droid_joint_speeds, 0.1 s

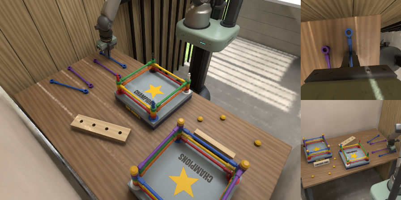R joints 38 50 14 97 -40 34 -85, 516 -304 16, -1 -21 -98, -100 1 0, 8. Torso joints 505. Base. Camera 1035 531 654, -49 -46 -74, -67 74 -2

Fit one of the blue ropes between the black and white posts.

[0.11, -0.26, 0.15, 0.01, 0.15, 0.26, -0.18, 1.00, -0.001, 0.000, 0.000, 0.00]
